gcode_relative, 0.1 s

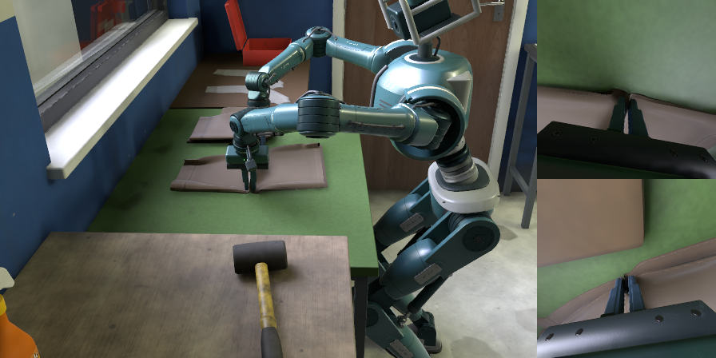R 492 -119 817, 0 20 -98, -100 -5 -1, 9. L 493 131 821, 1 -20 -98, 100 1 0, 8. Base. Camera 294 1488 1565, 10 -88 -47, -100 -9 -4

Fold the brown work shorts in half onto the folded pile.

T1 G91 G1 X0.0 Y0.0 Z0.0 A0.0 B0.0 C0.0 S4.2
T2 G91 G1 X0.0 Y0.0 Z0.0 A0.0 B0.0 C0.0 S5.5
